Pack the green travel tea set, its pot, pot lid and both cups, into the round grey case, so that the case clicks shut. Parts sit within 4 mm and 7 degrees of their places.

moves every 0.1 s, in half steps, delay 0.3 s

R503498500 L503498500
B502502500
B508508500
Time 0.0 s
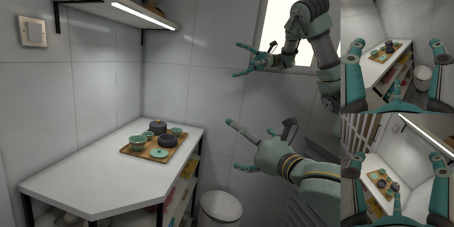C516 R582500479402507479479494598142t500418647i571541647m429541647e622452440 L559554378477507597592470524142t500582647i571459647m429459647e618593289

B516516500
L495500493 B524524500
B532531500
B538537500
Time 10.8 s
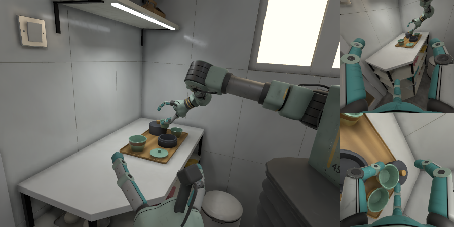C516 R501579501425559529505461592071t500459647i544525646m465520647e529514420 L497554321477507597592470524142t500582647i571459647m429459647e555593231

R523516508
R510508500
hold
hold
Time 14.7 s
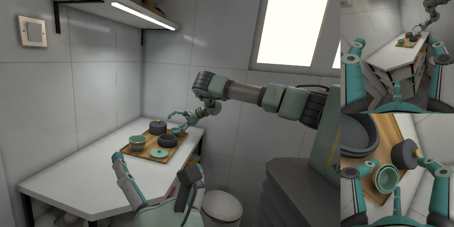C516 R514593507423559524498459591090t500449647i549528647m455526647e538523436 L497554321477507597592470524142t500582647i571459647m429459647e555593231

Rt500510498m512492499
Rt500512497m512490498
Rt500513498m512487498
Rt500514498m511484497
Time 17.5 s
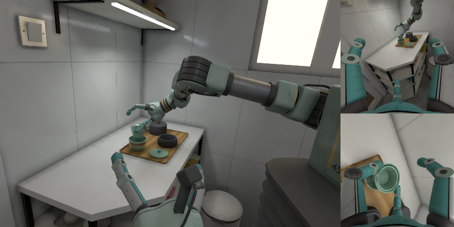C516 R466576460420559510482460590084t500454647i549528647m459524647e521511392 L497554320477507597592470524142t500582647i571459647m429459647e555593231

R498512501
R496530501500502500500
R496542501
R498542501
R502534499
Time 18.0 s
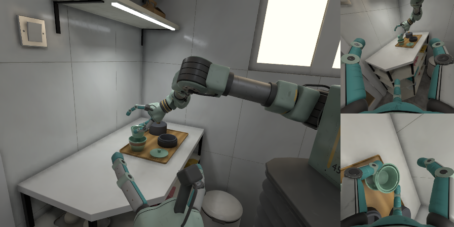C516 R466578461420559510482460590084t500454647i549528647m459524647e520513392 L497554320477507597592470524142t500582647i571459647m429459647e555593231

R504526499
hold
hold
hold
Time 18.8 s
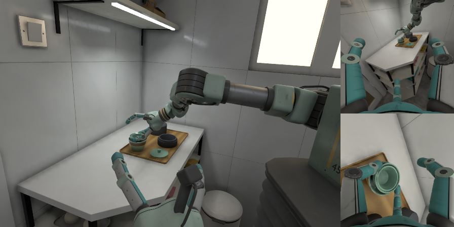C516 R466587461420559510482460590084t500454647i549528647m459524647e520519393 L497554321477507597592470524142t500582647i571459647m429459647e555593231

R502490499t500497500i504502500m498500500
Rt500496500i505503500m497501500
Rt500485499i510506500m489506500
Rt500485499i509506500m488507500
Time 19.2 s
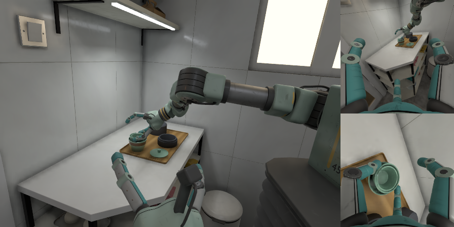C516 R466586461420559510482460590088t500452647i550529647m457526647e520518393 L497554321477507597592470524142t500582647i571459647m429459647e555593231

Ri504503500
Ri499500500
R503500500i496498500
R504508499i496498500
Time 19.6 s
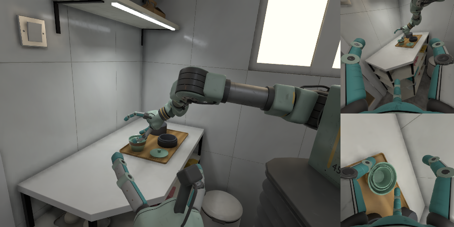C516 R466586461420559510482460590113t500437647i560535647m446531647e520518393 L497554321477507597592470524142t500582647i571459647m429459647e555593231

R504520499
R504524499
R502524499
R502514499
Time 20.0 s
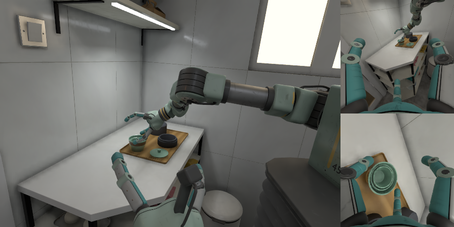C516 R466587461420559510482460590114t500435646i557533647m444532647e520518393 L497554320477507597592470524142t500582647i571459647m429459647e555593231

hold
hold
hold
Rt500512500m510494500
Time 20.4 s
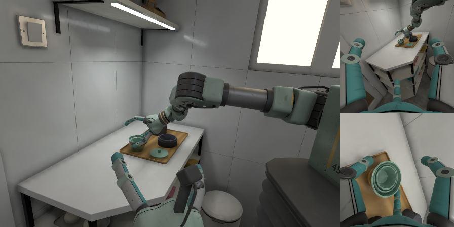C516 R466591461420559510482460590113t500435646i556533647m444532647e520522393 L497554321477507597592470524142t500582647i571459647m429459647e555593231

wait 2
Rm505497500
Rt500505500m507496499
Rt500509499m510494499
Rt500513498m511493499
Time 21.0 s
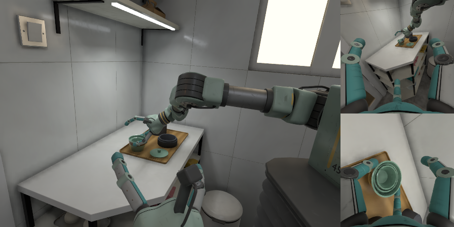C516 R466591461420559510482460590101t500446646i556533647m451528647e520522393 L497554321477507597592470524142t500582647i571459647m429459647e555593231

Rt500514497m511491498
Rt500514497m511489498
Rt500513498m511485498
hold
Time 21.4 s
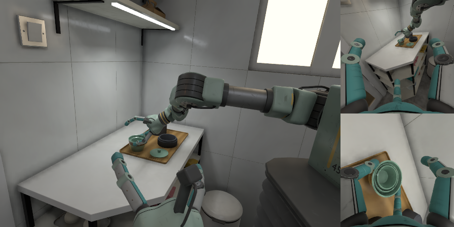C516 R466591461420559510482460590098t500448646i556533647m454529646e520522393 L497554321477507597592470524142t500582647i571459647m429459647e555593231

hold
R506474501
R512452504
R537436518501504502500
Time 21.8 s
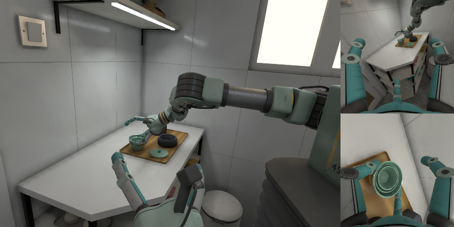C516 R466591461420559510482460590097t500451645i556533647m453529646e520522393 L497554321477507597592470524142t500582647i571459647m429459647e555593231

R566438531500508500500e509450516
R591450546500514500500e511454526
R602464550500514500500e514460537
R606472553500514500500
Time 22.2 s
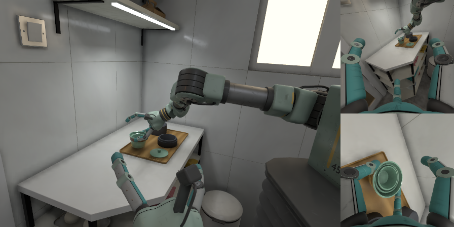C516 R467585462420559511483460590097t500450645i556533647m453529646e520518393 L497554321477507597592470524142t500582647i571459647m429459647e555593231

R606474553500514500500
R601476549500514500500
R590482544499514498500
R568498533
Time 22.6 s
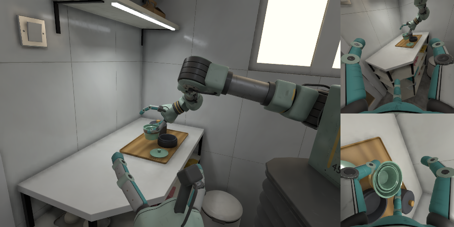C516 R484579470421559517490460591097t500450645i556533647m453529646e522510399 L497554321477507597592470524142t500582647i571459647m429459647e555593231

R543512519500506500500
R522514507
R508508501
hold
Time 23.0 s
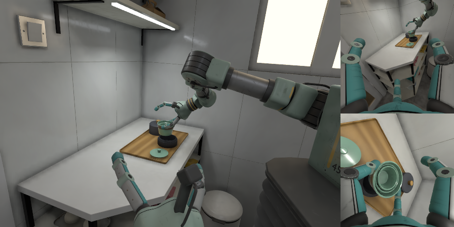C516 R499576479423559523497460592097t500450645i556533647m453529646e525507407 L497554321477507597592470524142t500582647i571459647m429459647e555593231

hold
hold
R500514497
R499532498501500502500
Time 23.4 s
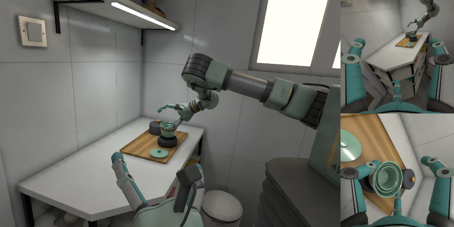C516 R501579480423559524498460592097t500450645i556533647m453529646e525508409 L497554321477507597592470524142t500582647i571459647m429459647e555593231

R499546498
R502546499
R503538498e497532507
R503528498e499520506
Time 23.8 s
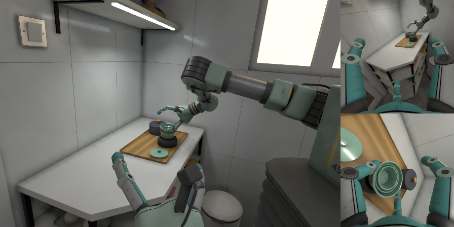C516 R501582480423559524498460592097t500450645i556533647m453529646e525511409 L497554321477507597592470524142t500582647i571459647m429459647e555593231

R503514498e500510503
hold
hold
hold
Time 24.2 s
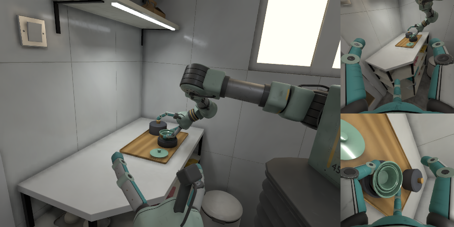C516 R501589480423558525499460591097t500450645i556533647m453529646e525516411 L497554321477507597592470524142t500582647i571459647m429459647e555593231

R503492498
R503490498
R504490499
R504494499
R504498499
R502500499
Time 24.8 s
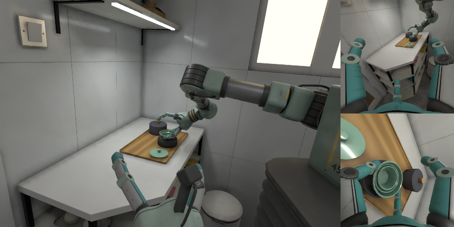C516 R501589480423558525499460591097t500450645i556533647m453529646e525517411 L497554321477507597592470524142t500582647i571459647m429459647e555593231

R502500499
hold
hold
hold
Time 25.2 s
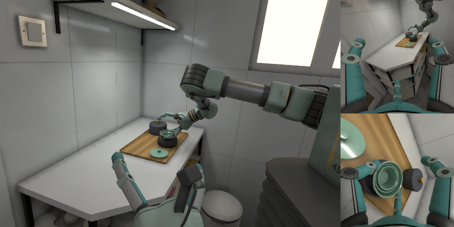C516 R501590480423558525499460591097t500450645i556533647m453529646e525517411 L497554321477507597592470524142t500582647i571459647m429459647e555593231

Rt500498501m501498500
Rt500499500m500500501
R503494498t500499500i501501500m499501500
R503490498t500499500i503502500m498501500
R502476499t500497500i504502500m497501500
R502462499m497501500
